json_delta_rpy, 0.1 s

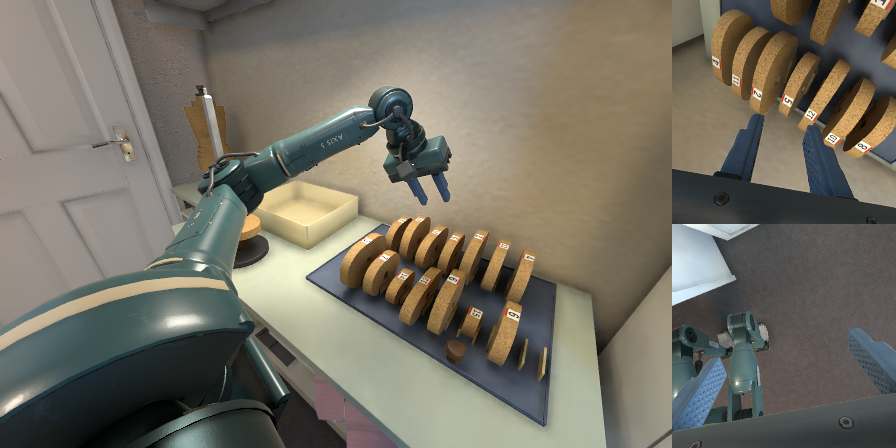R 300 -358 222, 0 0 -100, 0 -100 0, 110. L 555 306 232, 52 -25 -82, -19 90 -40, 36. Base. Head 50 28. Camera 88 70 424, 57 68 -47, 77 -64 0

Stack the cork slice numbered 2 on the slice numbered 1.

{"left": {"position": {"x": 18.9, "y": -12.1, "z": -3.4}, "rotation": {"roll": 2.3, "pitch": 1.7, "yaw": -0.6}}}
